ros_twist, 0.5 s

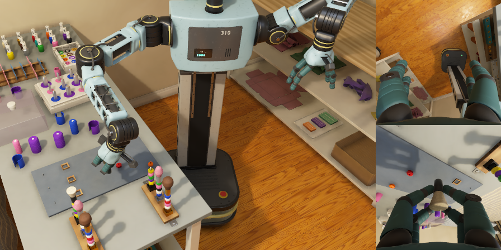R 489 -403 131, -24 -36 -90, 83 -56 0, 13, tips 19 -14 131, 19 15 131, -19 6 128, -19 -7 128. L 386 277 361, 0 0 -100, 0 -100 0, 112, tips 19 66 131, 19 -66 131, -19 -66 131, -19 66 131. Base. Camera 1334 -246 1076, -73 10 -68, 10 99 4

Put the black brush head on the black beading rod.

right_twist: {linear: {x: 0.014, y: 0.203, z: 0.060}, angular: {x: 0.00, y: 0.00, z: 0.00}}
right_gripper: {position: 0.000}
right_thumb: {thumb_x: 0.000, thumb_y: 0.000, thumb_z: 0.000}
right_index: {index_x: 0.000, index_y: 0.000, index_z: 0.000}
right_middle: {middle_x: 0.000, middle_y: 0.000, middle_z: 0.000}
right_ring: {ring_x: 0.000, ring_y: 0.000, ring_z: 0.000}
left_twist: {linear: {x: 0.000, y: 0.001, z: 0.000}, angular: {x: 0.00, y: 0.00, z: 0.00}}
left_gripper: {position: 0.112}
left_thumb: {thumb_x: 0.000, thumb_y: 0.000, thumb_z: 0.000}
left_index: {index_x: 0.000, index_y: 0.000, index_z: 0.000}
left_middle: {middle_x: 0.000, middle_y: 0.000, middle_z: 0.000}
left_ring: {ring_x: 0.000, ring_y: 0.000, ring_z: 0.000}
cmd_vel: {linear: {x: 0.000, y: 0.000}, angular: {z: 0.000}}
